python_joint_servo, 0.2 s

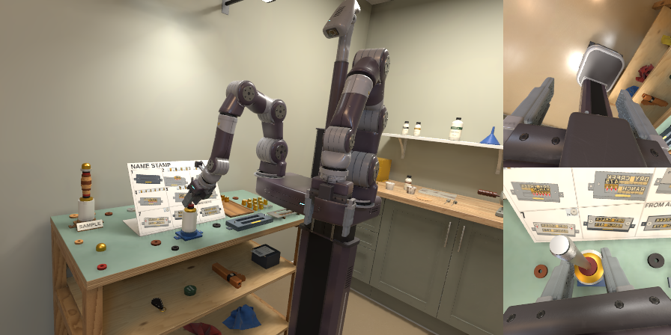R joints 4 9 52 111 -92 38 -14, 333 -346 1003, 9 -62 -78, -99 -16 1, 41. L joints 11 -10 24 133 0 33 0, 275 232 1102, -1 0 -100, 20 -98 0, 94. Torso joints 811. Base. Camera 915 606 1363, -68 -72 -18, -74 67 10
right.servo_j([0.076, 0.149, 0.903, 1.943, -1.610, 0.659, -0.244])
right.gripper.move(0.041)
left.servo_j([0.196, -0.167, 0.419, 2.326, -0.007, 0.573, 0.007])
left.gripper.move(0.094)
torso.move(0.811)
base.move(0.000, 0.000, 0.000)

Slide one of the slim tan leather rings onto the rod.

right.servo_j([0.049, 0.127, 0.874, 1.979, -1.566, 0.662, -0.268])
left.servo_j([0.197, -0.167, 0.419, 2.327, -0.006, 0.573, 0.006])
